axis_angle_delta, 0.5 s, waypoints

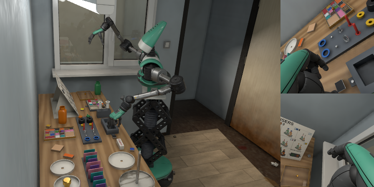R 500 -202 522, 0 0 -100, 100 -1 0, 96, tips 15 -12 123, 21 106 124, 4 106 125, -13 107 122, -28 104 102. L 263 469 89, -3 -1 -100, -91 -41 3, 31, tips 15 -15 125, 15 -79 126, 6 -44 74, -10 -40 66, -21 -39 59. Base. Camera 170 1983 933, -4 -93 -36, -100 1 9

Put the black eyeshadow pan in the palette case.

right position: 0.0 0.0 0.0; rotation: -0.03 -0.13 0.99 0.5; thumb: 0.0 0.0 0.0
left position: -0.7 0.6 -4.6; rotation: -0.44 -0.88 0.17 1.2; gripper: 3.2; thumb: 0.0 0.1 0.0; middle: 0.0 0.0 0.0; ring: 0.0 0.1 0.0; little: 0.0 0.0 0.0
base: 0.0 0.0 0.0
